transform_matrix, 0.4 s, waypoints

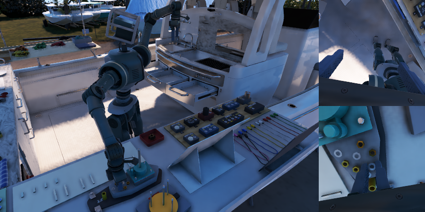R 316 -715 70, 0 0 -100, 73 -68 0, 15. L 312 276 536, 0 0 -100, 0 -100 0, 110. Base. Camera 689 -1257 865, -27 82 -51, 95 31 0
right matrix: 0.680 0.734 0.000 0.316 0.734 -0.680 0.000 -0.715 0.000 0.001 -1.000 0.070; gripper: 0.015
left matrix: 1.000 0.000 0.000 0.312 0.000 -1.000 -0.001 0.276 0.000 0.001 -1.000 0.536; gripper: 0.110
base: 0.000 0.000 0.000

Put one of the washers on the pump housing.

right matrix: 0.649 0.761 0.002 0.337 0.761 -0.649 0.000 -0.694 0.001 0.001 -1.000 0.108; gripper: 0.009
left matrix: 1.000 0.000 0.000 0.312 0.000 -1.000 0.000 0.276 0.000 0.000 -1.000 0.536
